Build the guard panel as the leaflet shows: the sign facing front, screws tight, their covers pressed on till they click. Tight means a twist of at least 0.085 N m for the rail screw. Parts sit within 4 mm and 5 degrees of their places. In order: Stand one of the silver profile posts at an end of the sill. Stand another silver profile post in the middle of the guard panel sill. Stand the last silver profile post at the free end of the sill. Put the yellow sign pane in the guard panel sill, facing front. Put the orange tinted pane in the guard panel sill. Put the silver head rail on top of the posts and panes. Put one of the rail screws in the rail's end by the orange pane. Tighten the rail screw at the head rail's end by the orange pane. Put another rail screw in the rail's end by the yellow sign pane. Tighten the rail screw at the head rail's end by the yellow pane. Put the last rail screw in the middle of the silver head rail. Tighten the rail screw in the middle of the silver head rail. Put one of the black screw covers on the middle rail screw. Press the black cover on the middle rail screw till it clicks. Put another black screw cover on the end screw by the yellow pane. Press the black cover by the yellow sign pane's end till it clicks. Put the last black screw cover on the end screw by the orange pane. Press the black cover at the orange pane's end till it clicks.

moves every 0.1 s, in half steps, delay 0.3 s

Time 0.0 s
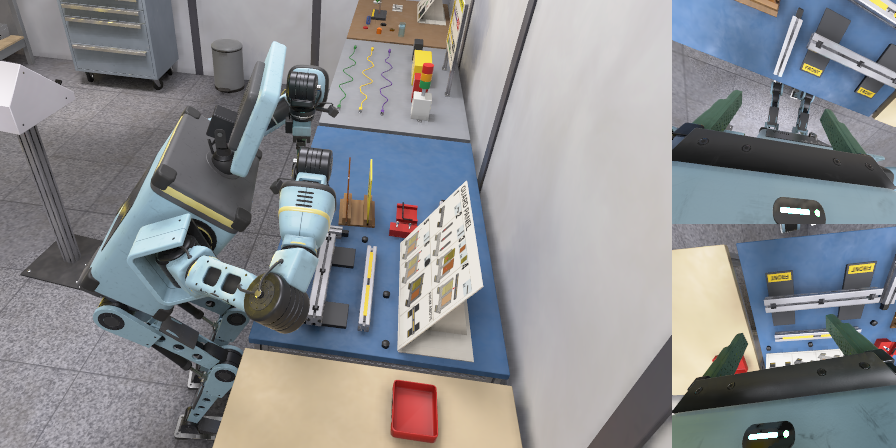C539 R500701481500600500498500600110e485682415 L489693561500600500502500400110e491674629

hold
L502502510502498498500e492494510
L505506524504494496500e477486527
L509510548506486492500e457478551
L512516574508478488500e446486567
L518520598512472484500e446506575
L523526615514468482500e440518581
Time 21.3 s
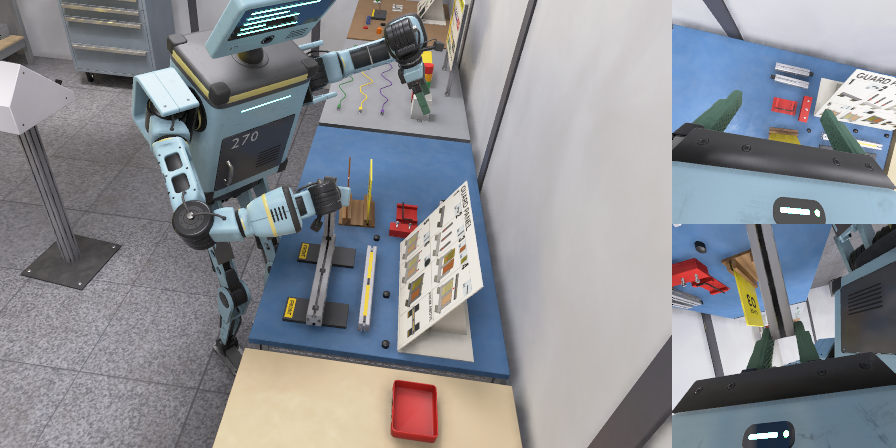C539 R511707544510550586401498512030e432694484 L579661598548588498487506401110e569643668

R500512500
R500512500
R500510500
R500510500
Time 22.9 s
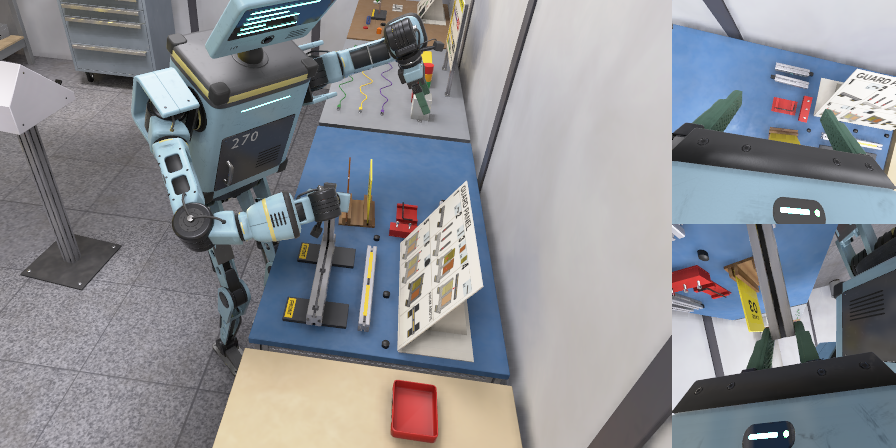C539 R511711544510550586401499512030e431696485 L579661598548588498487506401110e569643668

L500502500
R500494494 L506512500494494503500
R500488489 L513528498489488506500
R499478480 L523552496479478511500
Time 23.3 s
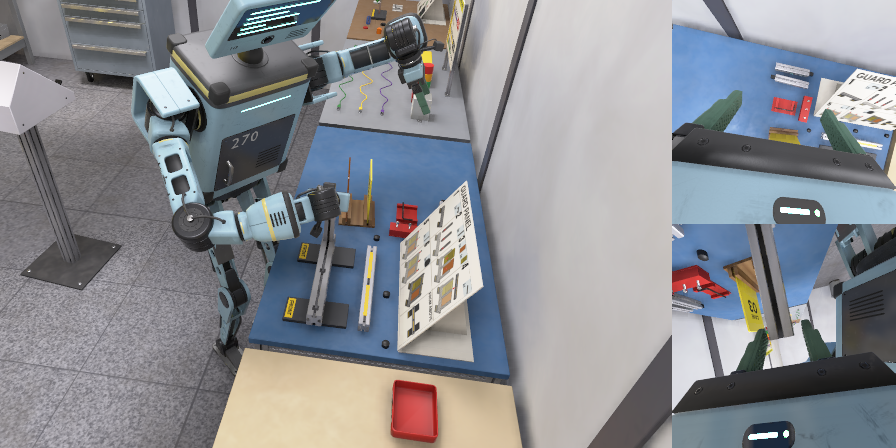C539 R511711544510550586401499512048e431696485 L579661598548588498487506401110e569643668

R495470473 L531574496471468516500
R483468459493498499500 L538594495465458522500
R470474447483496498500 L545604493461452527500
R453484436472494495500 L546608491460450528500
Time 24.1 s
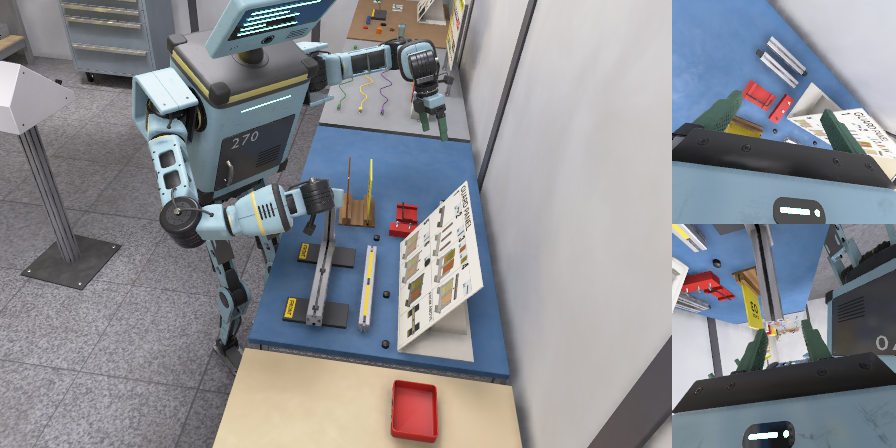C539 R505703531509560580400502510048e426688479 L591690596530594483533473409110e565656680

R407512407440482496500 L546608491471448539500e505514491
R407512407441480499500 L546606491474450542500e512514478
R405510405442480500500 L546604491476452543500e515518473
R405508405442480503500 L542596493481456540500
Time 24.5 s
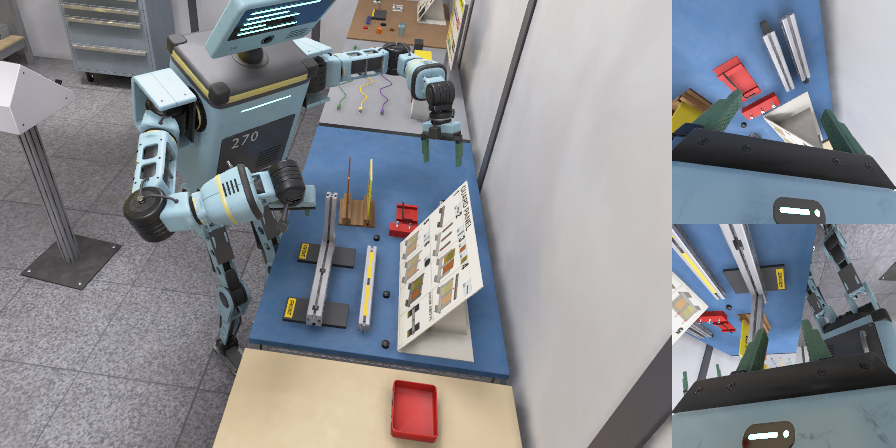C539 R486705512507586550401510497048e409677473 L601713594514594468572468438110e564661683

R404506404441480505500 L537580493485462533500
R405504405442480506500 L524552495489474523500
R407504407442480509500 L514530497495486514500
R414502416448484509500 L507514496496494507500
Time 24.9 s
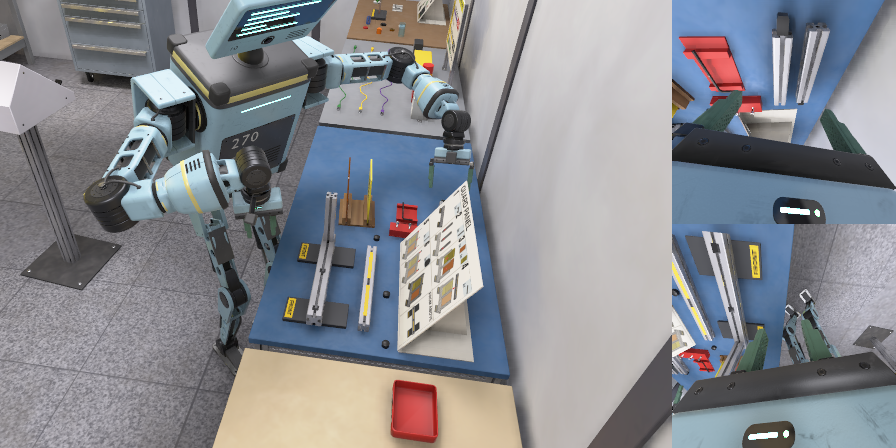C539 R465707492503600509402505479048e391670472 L610736593499590456595488473110e567665677

R429500430456486508500 L501510499497496503500
R452500452471490508500 L501504501499498501500
R474500473483494506500 L501504501
R487500485492498503500 L501502499
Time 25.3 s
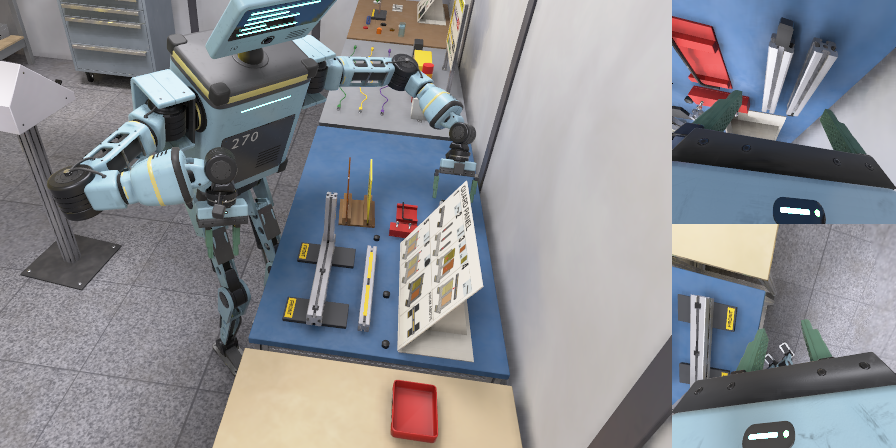C539 R445708472500595468406489467048e371667476 L614744592494587451599499486110e569669673

R494500492494500500500
R496500496497500500500
hold
hold
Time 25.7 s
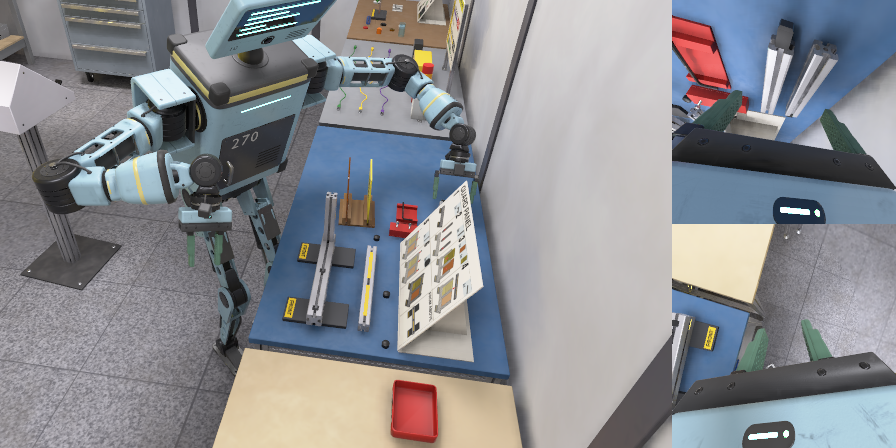C539 R438707465498589454409480464048e363666479 L614745592494586450599500487110e569669672

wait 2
L504502498500500500460
L510502498500500500460
L518504498500500500460
L524506498500498500460
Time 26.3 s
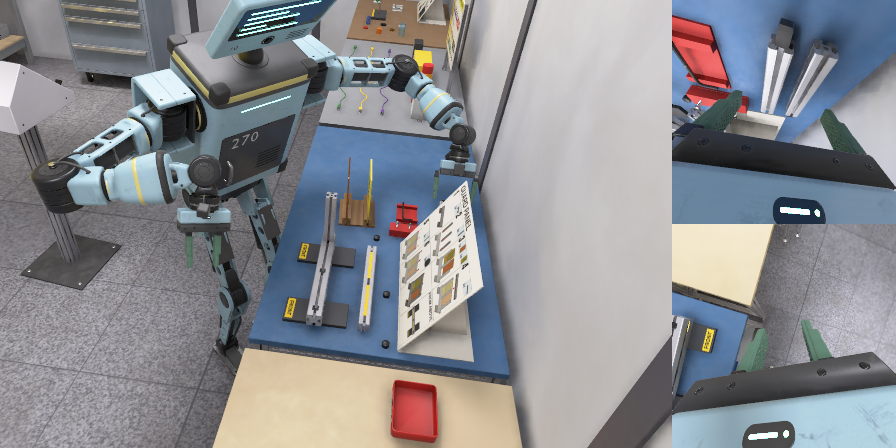C539 R437707464498588453409479464048e363666480 L614745592494586450599500487110e569669672

L527508495500498500464
L525506494
L520504497
L511504500
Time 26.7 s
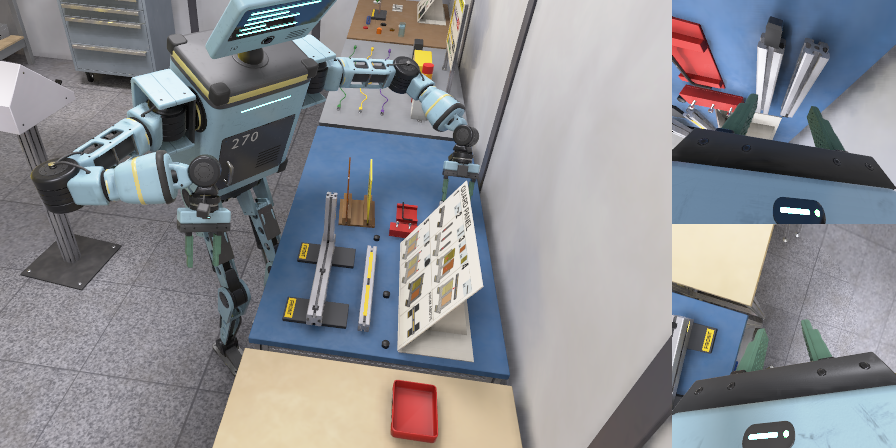C539 R437707464498588453409479464048e363666480 L618746592494587450599500487063e570670670

L507502501
hold
L501500499
hold
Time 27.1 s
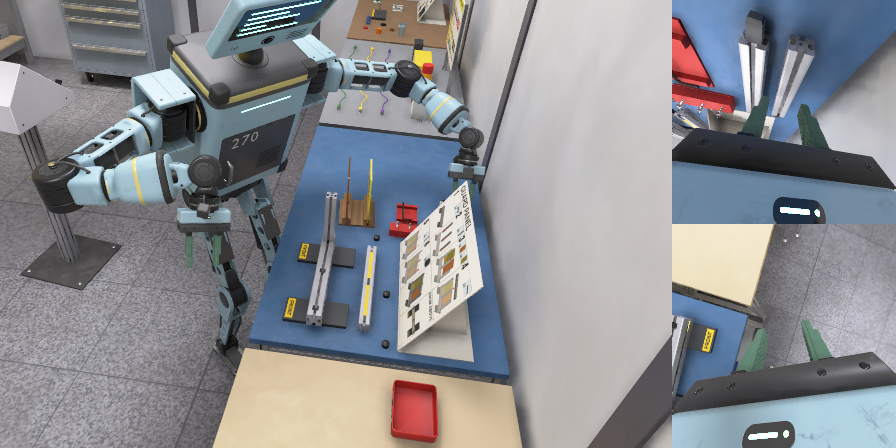C539 R437707464498588453409479464048e363666480 L622747591494587450599500488041e571672666

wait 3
L500508500
L500518500
L500530500
L500538500501502501500
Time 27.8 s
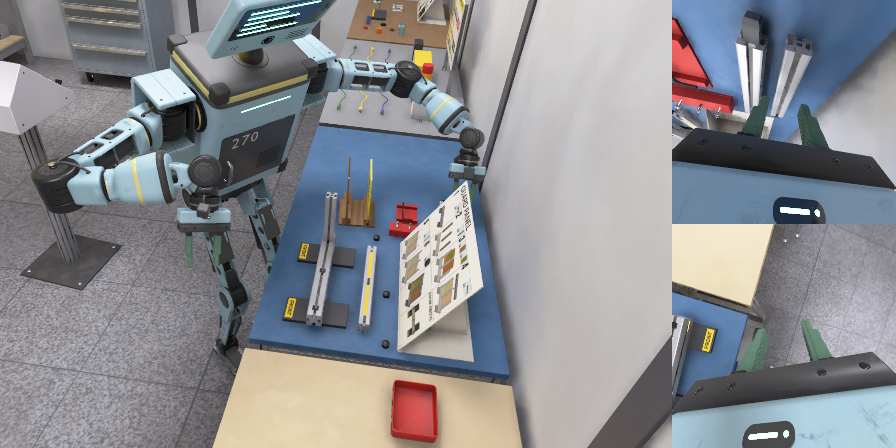C539 R437707464498588453409479464048e363666480 L623747591494587450599500488041e571672665

L500542500
L500540500500500500500
L500530500
L500520500
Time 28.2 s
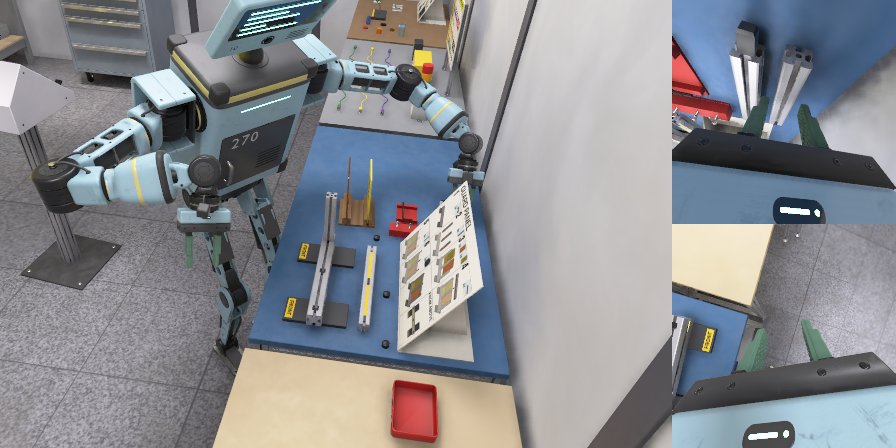C539 R437707464498588453409479464048e363666480 L622753591493587451599500487041e571674663

L500510500
hold
hold
L500500500500500500460
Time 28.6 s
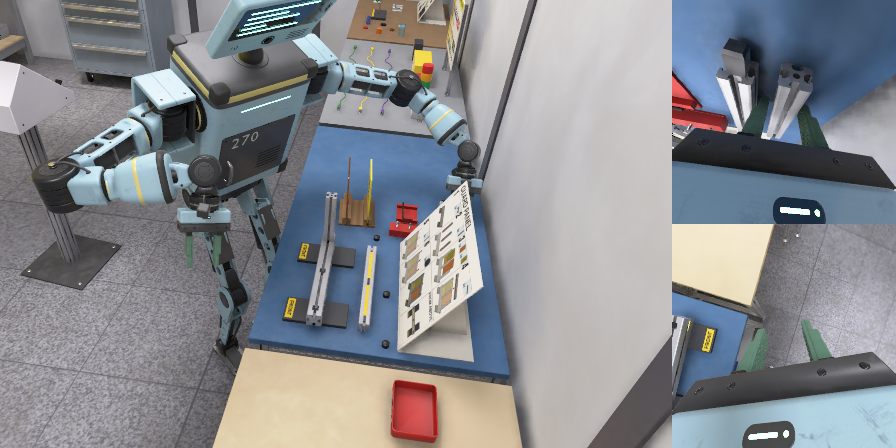C539 R437707464498588453409479464048e363666480 L623760591493587451599500487041e571678661

hold
hold
hold
hold
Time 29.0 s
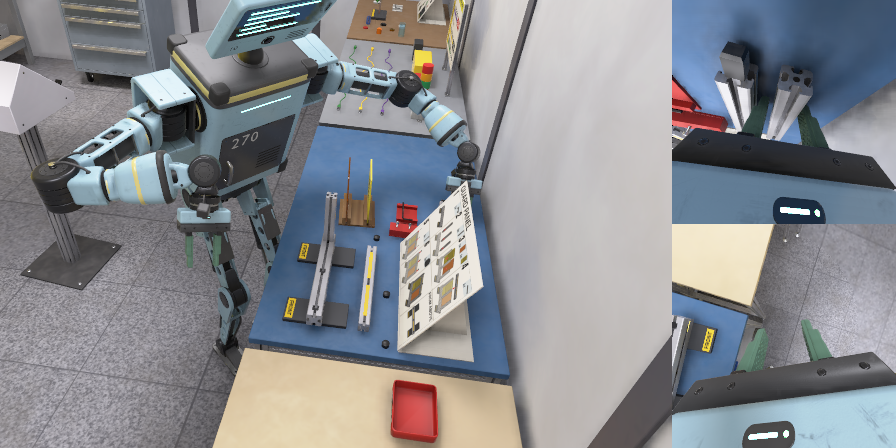C539 R437707464498588453409479464048e363666480 L622760591493587451599500487034e571678661

hold
L500492500
L500482500
L500468500500502500500
L496456499500504497500e502474513
L491444492500514494500e500468514
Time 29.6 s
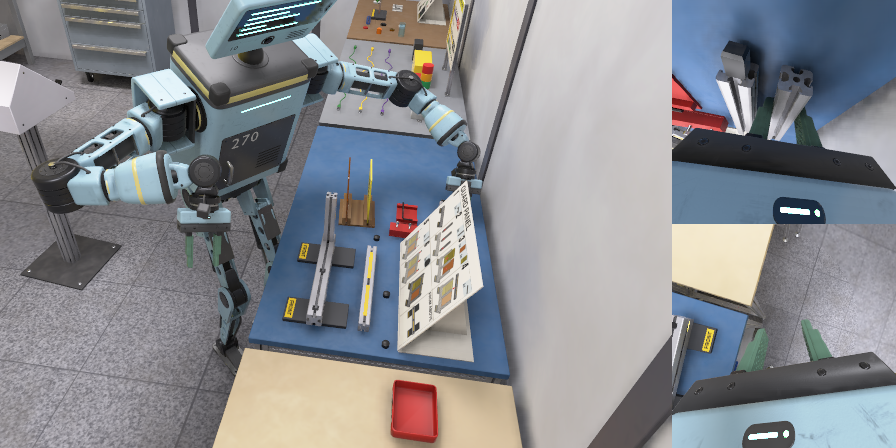C539 R438707464498588453409479464048e363666480 L622759591493587451599500487030e571678661

L484436488501524493500
L471436481501538490500
L465432476500550486500
L460434473500556486500
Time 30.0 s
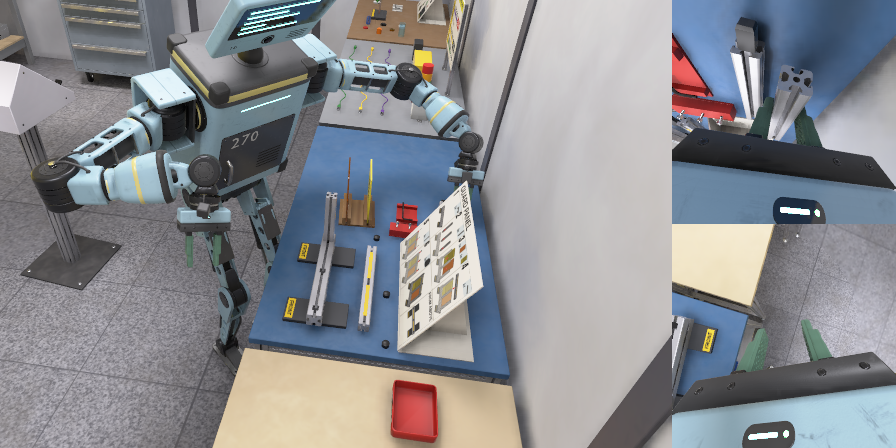C539 R437707464498588453409479464048e363666480 L621749590492587452598498480030e571673664

L458432472498560484500
L455432469497562486500
L457434470495562487500e506478481
L457434470493562487500e508476477
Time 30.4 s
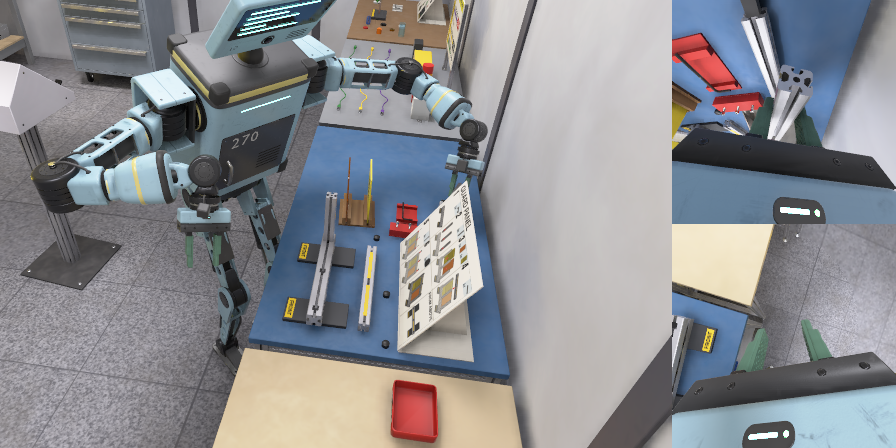C539 R437707464498588453409479464048e363666480 L613735585484589456583488445030e572668665

L457432470491562489500
L455432469490562490500
L457434470488562492500
L457432470486562492500
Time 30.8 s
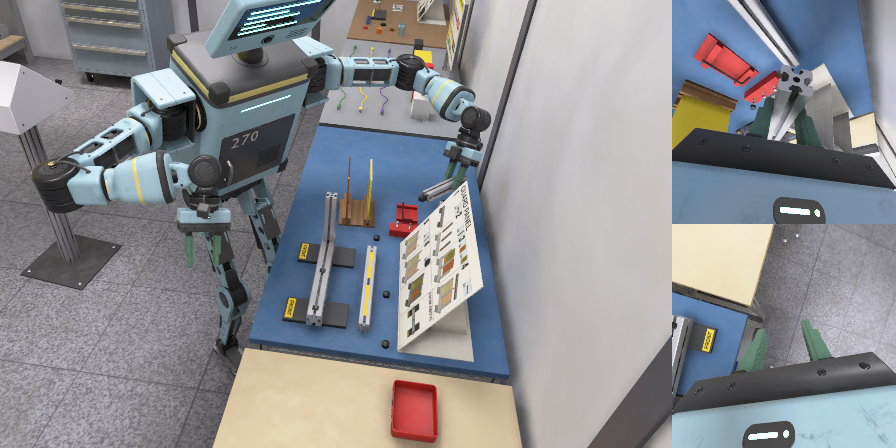C539 R437707464498588453409479464048e363666480 L604720578474589463547478415030e573664662

L457434470484560493500
L455436469483560495500
L452444466481562496500e504482460
L448458462480560498500e503486462
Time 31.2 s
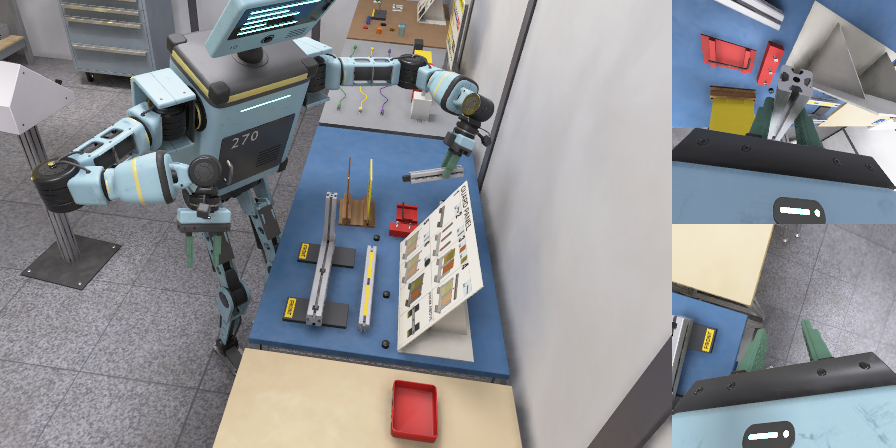C539 R437707464498588453409479464048e363666480 L594706572464588469502468405030e574660656

L442470459480560498500e504494455
L438484455477558498500e503502456
L433490451475558501500
L431496451473558502500
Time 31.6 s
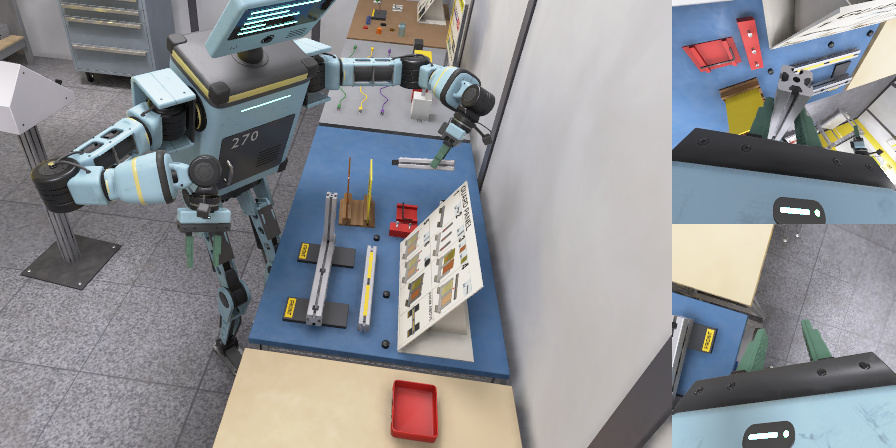C539 R437707464498588453409479464048e363666480 L583695564454585476460456420030e575657648

L436500454475554501500
L461498471483532501500
L486498489
hold
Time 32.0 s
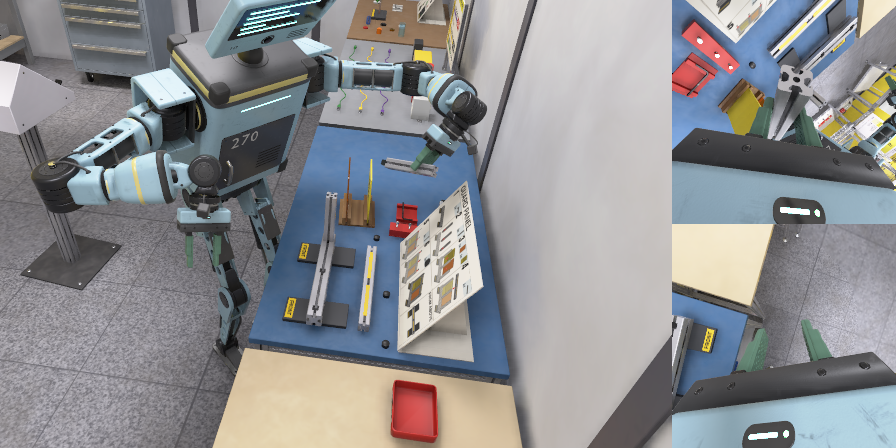C539 R437707464498588453409479465048e363666480 L569693554445582482431444454030e575659637

L501500501501500501500
hold
hold
L471498481487524502500
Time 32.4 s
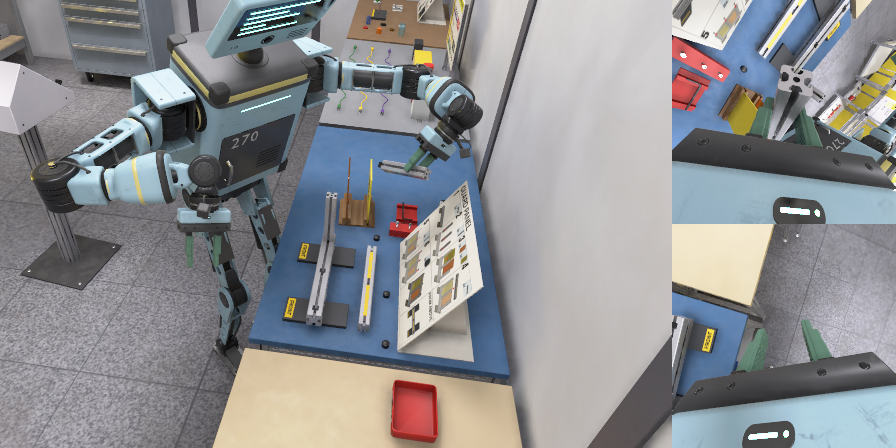C539 R438707464498588453409479464048e363666480 L566693551443581483427441464030e575660634

L442498459475546504500
L430498448469554504500e491512442
L430498448466554507500e488510442
L432498450465552508500
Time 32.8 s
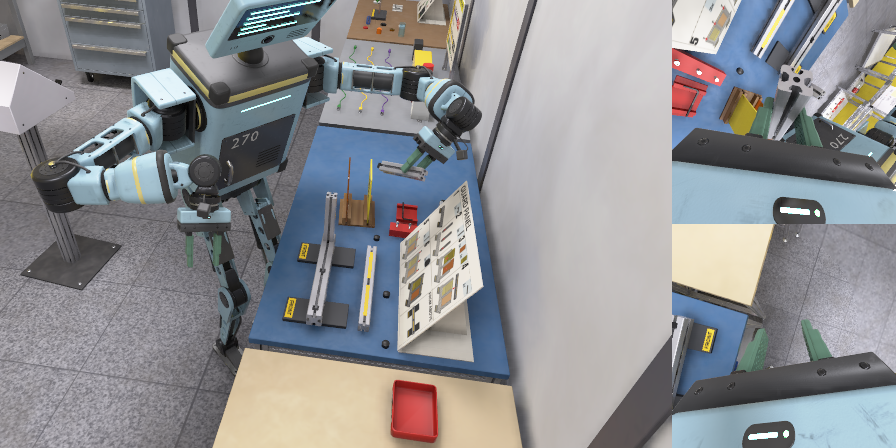C539 R438707464498588453409479465048e363666480 L562693548440579486424439477030e575661631

L433502451464552510500
L435510453464550510500
L435516452461550510500
L436522454459548511500
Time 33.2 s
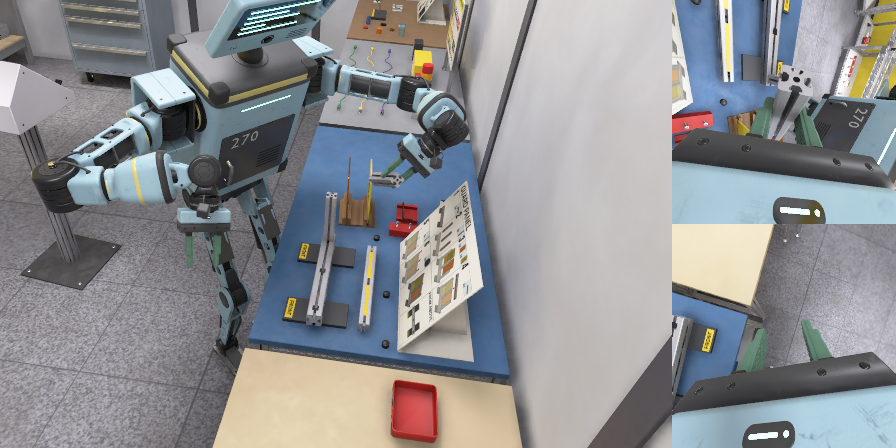C539 R437707464498588453409479465048e363666480 L547693537432573492428435524030e572664619

L438528455458546513500e470530444
L439532454458544513500e467530444
L439532454457544514500e460534443
L438534455455544516500e454536441
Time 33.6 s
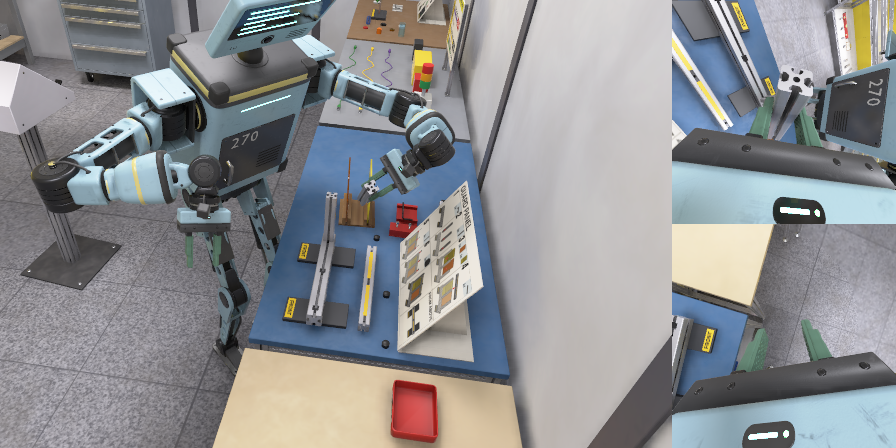C539 R437707464498588453409479465048e363666480 L532697527425566499450444566030e567671605

L438530455455542516500e450528445
L441534458455538516500
L446536461457534517500
L457534467465526514500
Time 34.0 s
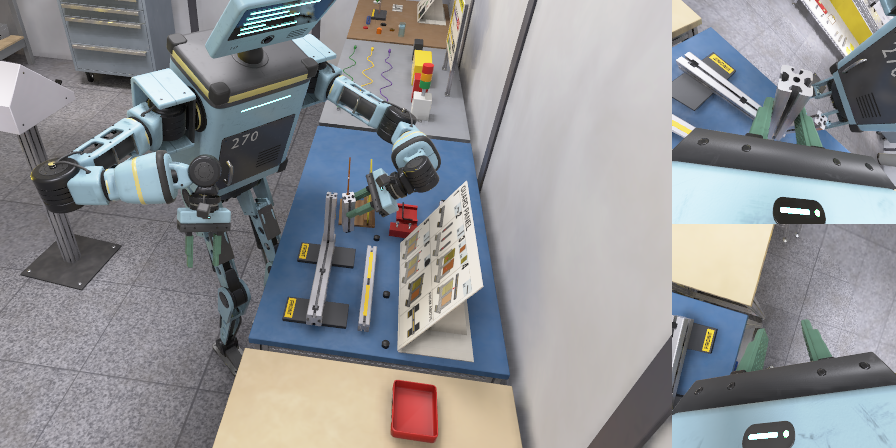C539 R437707464498588453409479465048e363666480 L519704517418557505482467593030e558678593

L468530476475520509500
L481522485485512505500
L491514495493504502500
L499506499
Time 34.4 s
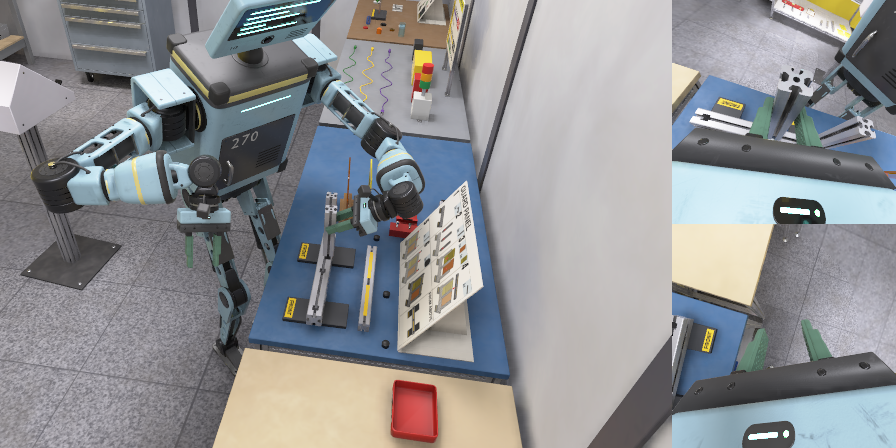C539 R437707464498588453409479465048e363666480 L508711509414550509507494600030e547684582

L500502500499500501500
hold
L500502500
hold
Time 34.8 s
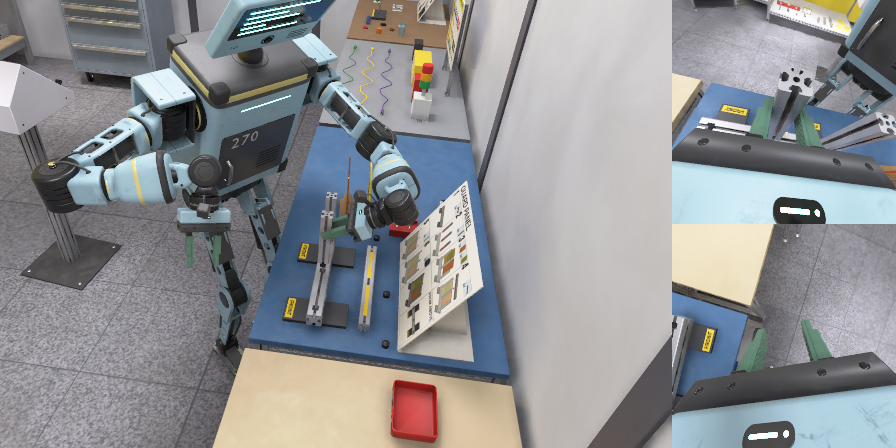C539 R438707464498588453409479464048e363666480 L507714508414549510511499599030e543685579

L500500500
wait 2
L500502500499500499500
L499506499500500497500
L499510499500500497500
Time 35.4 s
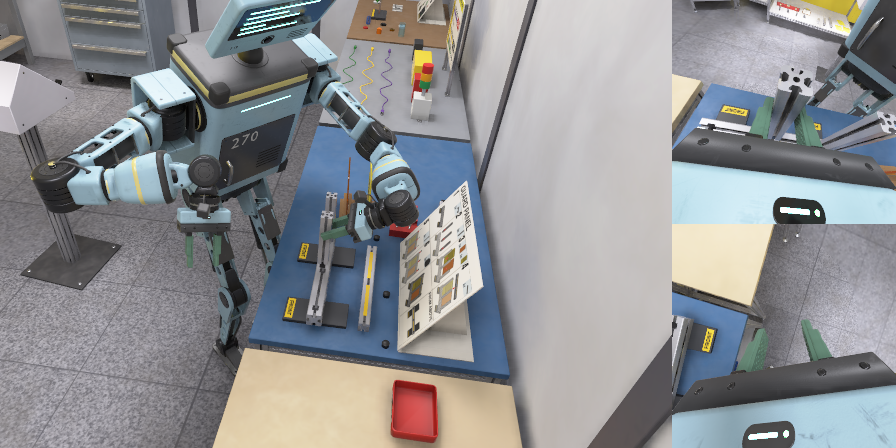C539 R437707464498588453409479464048e363666480 L506715508413549510511500599030e543685579

L499508499500500497500
L499506499
hold
hold
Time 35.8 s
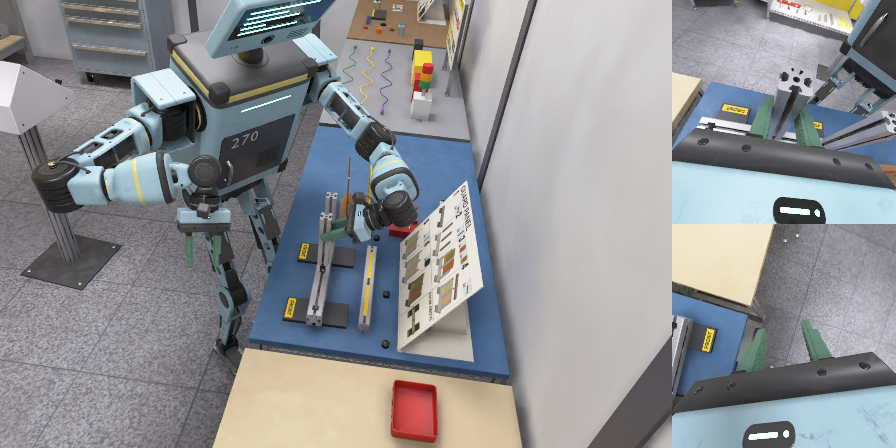C539 R437707464498588453409479464048e363666480 L506716507414551509511500599030e543686579

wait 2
L501502501
L500504503
L500508503
L500510500
L500510500
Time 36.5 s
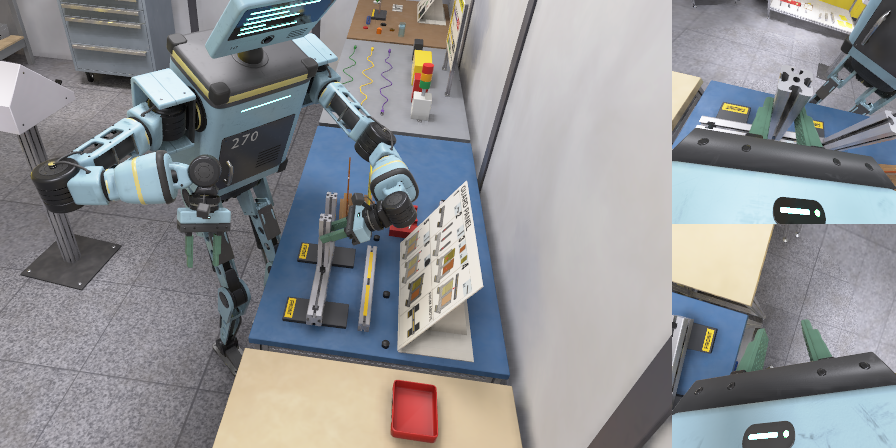C539 R437707464498588453409479464048e363666480 L506717507414551509511500599030e542686579

L500510500
L500510500
L500512500
L500512500
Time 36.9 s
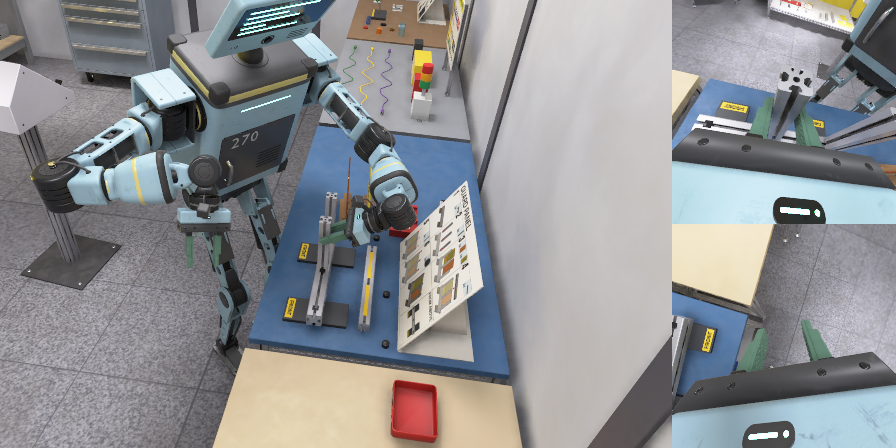C539 R437707464498588453409479464048e363666480 L506719508414551509511500599030e542687579

L500510500
L500510500
L500510500
L500512500
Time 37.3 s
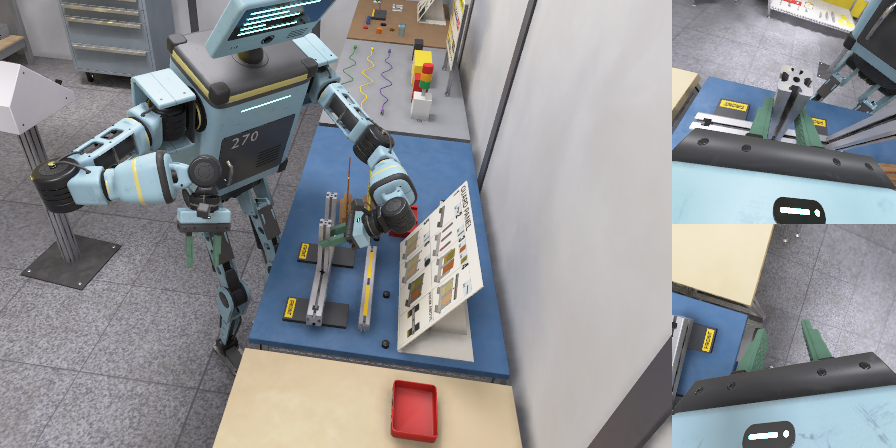C539 R437707464498588453409479464048e363666480 L506721508414551509511500599030e541688579

L500510500
L500510500
L500512500
L500500500500500500500
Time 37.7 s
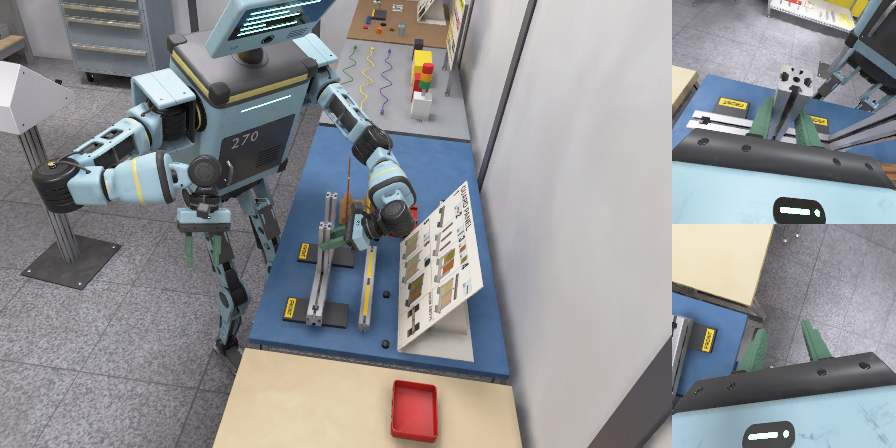C539 R437707464498588453409479464048e363666480 L506724508414551509511500599030e540689578

hold
hold
hold
hold
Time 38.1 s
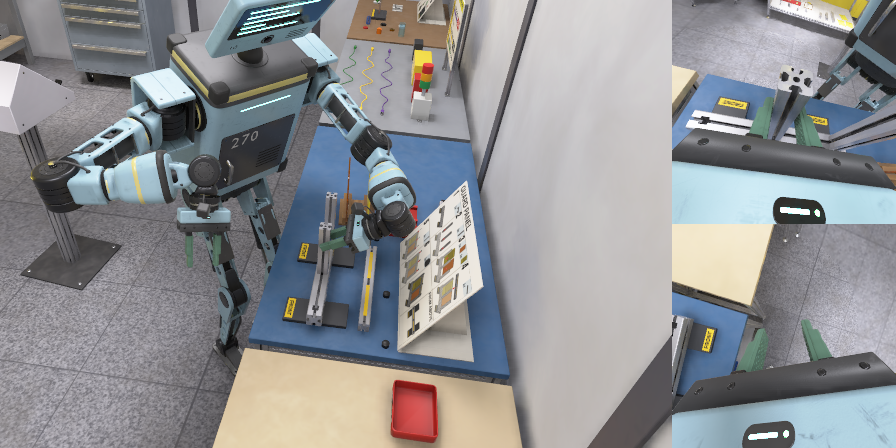C539 R437707464498588453409479464048e363666480 L506724508414550510511500599030e540689578

hold
L500500500500500500518
hold
hold
hold
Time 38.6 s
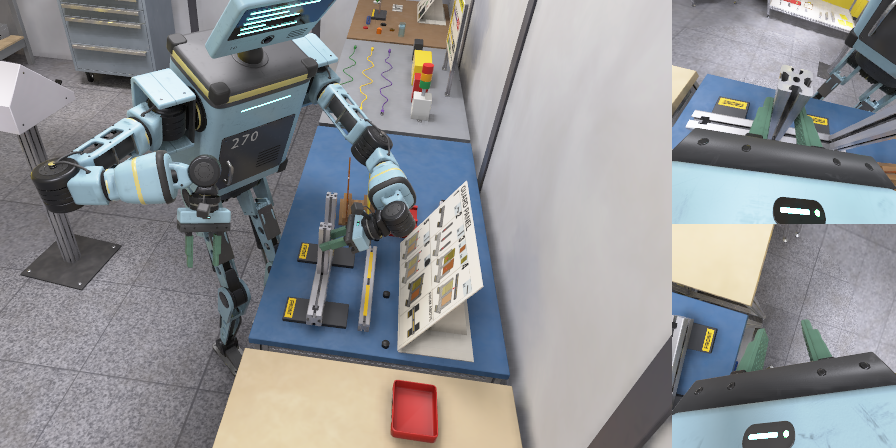C539 R437707464498588453409479464048e363666480 L506724508414551510511500599030e540689578

hold
L506494500
L511486500
L523474496
L531462496501500499505
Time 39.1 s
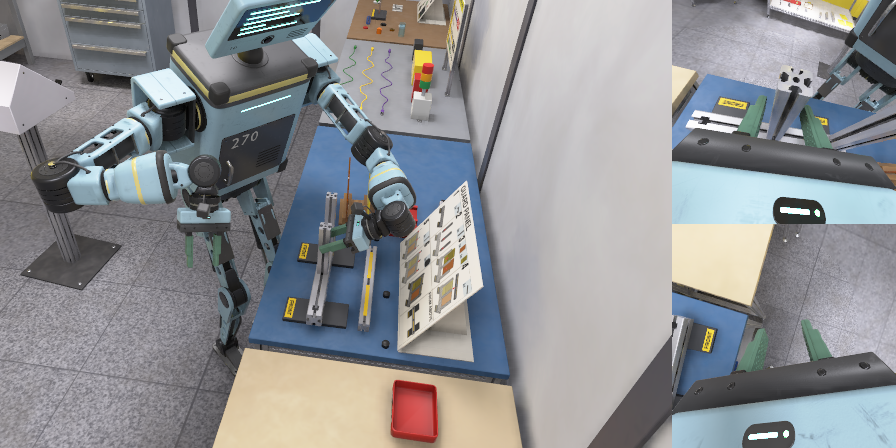C539 R437707464498588453409479464048e363666480 L506724508414551510511500599048e540689578

L541446497
L550438500503498497500
L556434511508496491500
L559434525517492485505
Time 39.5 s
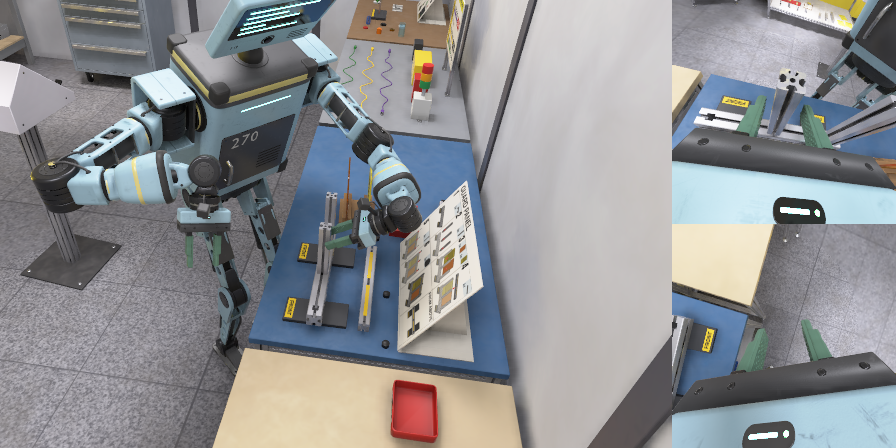C539 R437707464498588453409479464048e363666480 L511718507414551510511500599053e541685577

L568446545522488480500
L578460560527484474500e562466553
L587478574530482471500e564470563
L596492582532480469500e560472570
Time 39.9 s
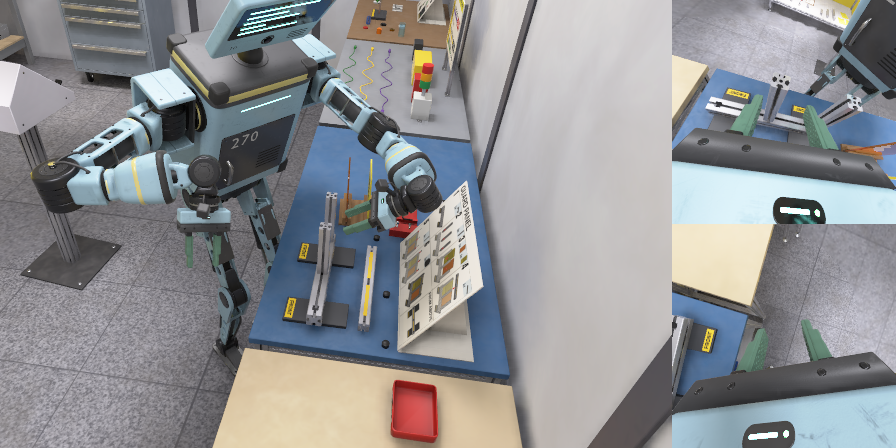C539 R437707464498588453409479464048e363666480 L522705509417556510507493599058e545676578

L599504587532476469500e559468575
L600504589529476469500e553456578
L600504589526476469500e545456575
L602504587524474468500e536454572
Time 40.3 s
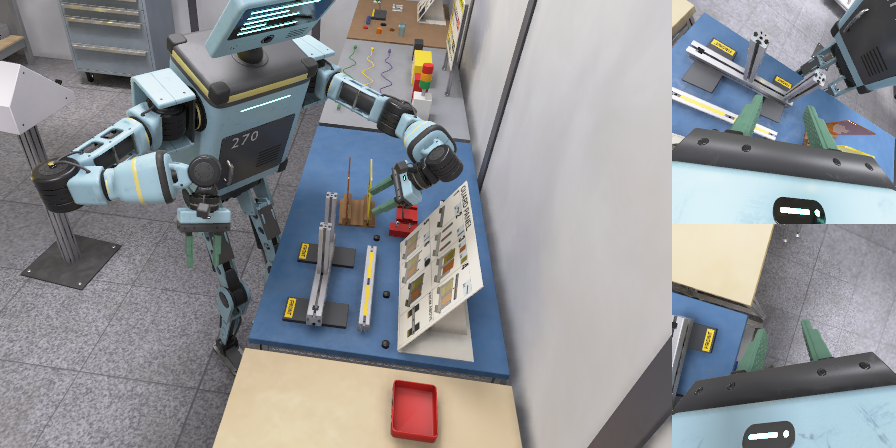C539 R437707464498588453409479464048e363666480 L541699524429570513490472595058e559670591

L600502586523472467500e529458568
L600502586523472467500e522468564
L600506586522472468500e517476560
L600508586520470467500
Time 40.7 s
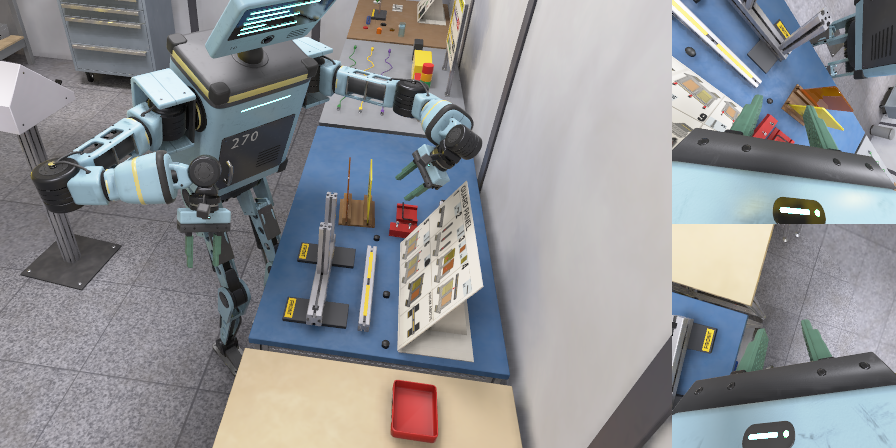C539 R437707464498588453409479464048e363666480 L563700544444582516464459584058e569660608

L590520576517470464500
L580540567516470466500
L564568552515470467500
L551594539513468466500e505520532
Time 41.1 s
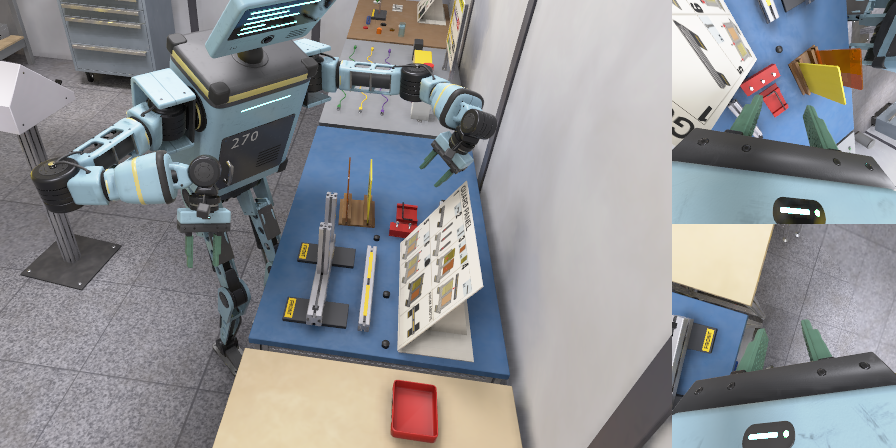C539 R437707464498588453409479464048e363666480 L585701562462590519437459566058e573654622

L539612529510468463500
L533620523509466464500
L526612519506470467500
L523596516503474470500
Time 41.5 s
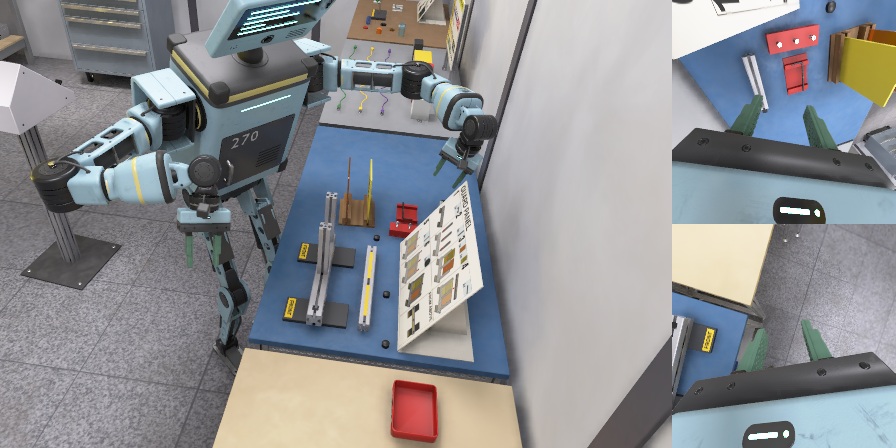C539 R437707464498588453409479464048e363666480 L599715574481595523415472544058e575657631

L516568512501482479500
L510542507500490489500
L506520503500494494500
L501510501
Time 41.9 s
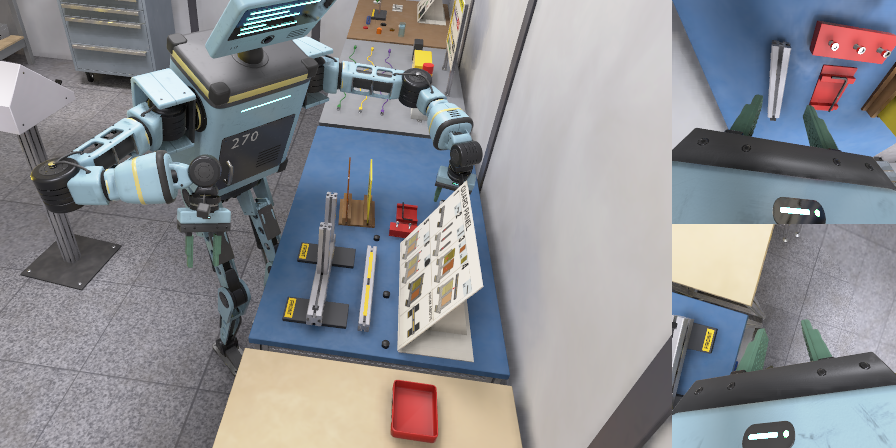C539 R438707464498588453409479464048e363666480 L606739579499597525403494522058e575666633

L500506500500500497500
hold
hold
hold
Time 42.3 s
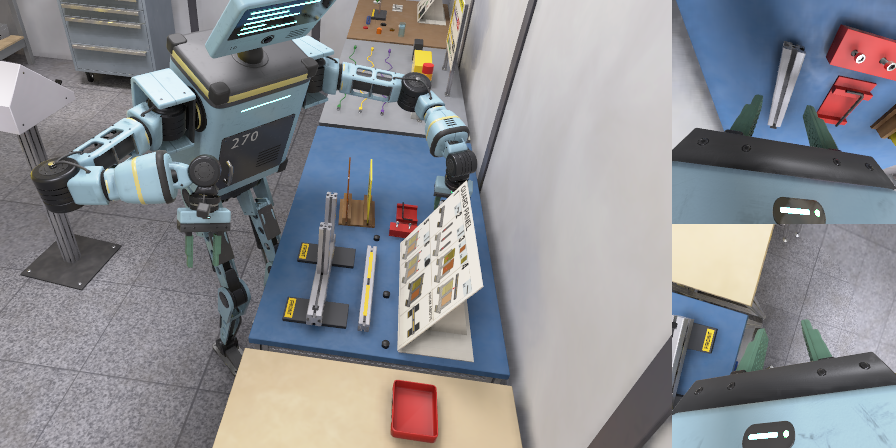C539 R437707464498588453409479464048e363666480 L607745580503597526401499517058e575669633

hold
L501510499
L503522500
L501536499
L501544499
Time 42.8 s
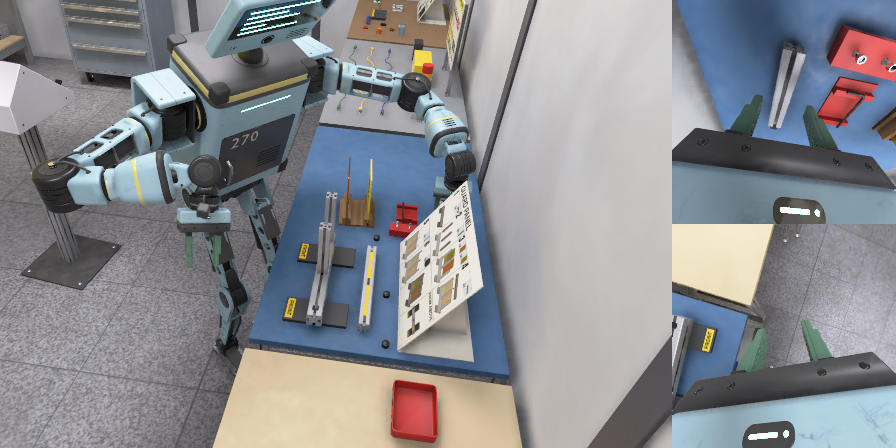C539 R437707464498588453409479464048e363666480 L607746580505597526401500517058e575669633

L500548500
L500546500
L500534500
L500522500
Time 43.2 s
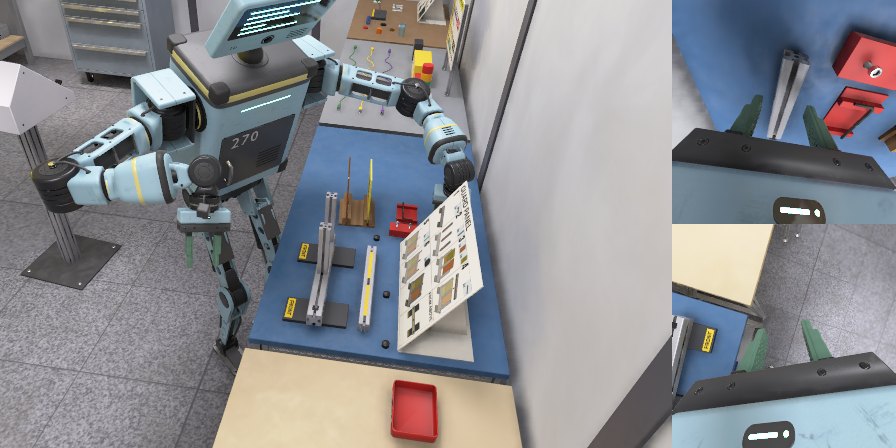C539 R437707464498588453409479464048e363666480 L607754580504597526401500517058e574672631

L500510500
hold
hold
L500500500500500500460
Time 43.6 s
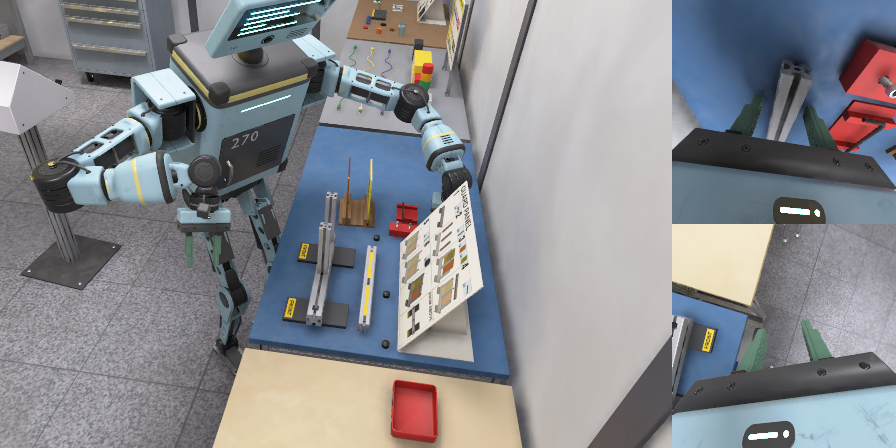C539 R437707464498588453409479464048e363666480 L607760580504597526401500517058e573676630

L500500500500498500460
L500500500500498500460
L500500500500500500464
hold
